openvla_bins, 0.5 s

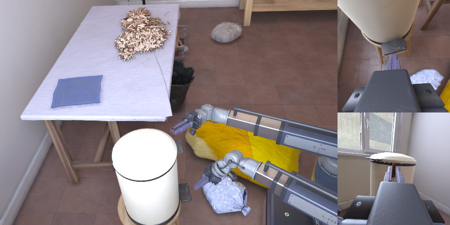R 25 77 1234, -66 33 -67, -74 -42 53, 9. L 124 328 1312, -57 61 55, 2 -66 75, 0. Camera 1568, -5 -75 -66

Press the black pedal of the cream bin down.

128 131 131 128 128 128 1 128 130 130 128 127 129 0
